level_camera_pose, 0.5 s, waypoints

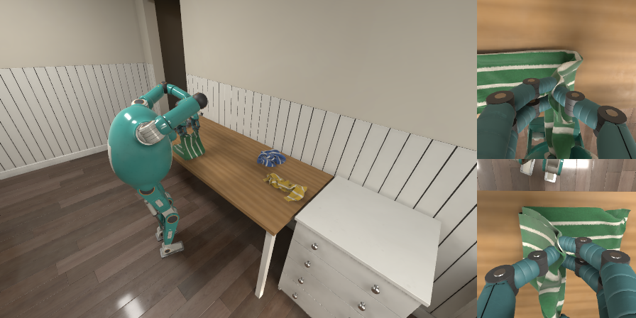R -404 669 1414, -6 100 6, -74 -9 66, 0, tips 0 -5 142, 12 9 144, -12 9 145. L -312 667 1513, 11 99 -11, 67 -16 -73, 0, tips 0 5 143, 12 -8 145, -12 -8 145. Base. Camera 1666, 2 52 85, 100 -5 0
R399667603494600506426491566000t500500500i500500500m500500500 L422667628511599489567484427000t500500500i500500500m500500500 B500500500

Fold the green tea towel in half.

R388670615494600507419491557000t500505498i500494499m500493498 L410670640514598486558481421000t500492496i500507497m500506498
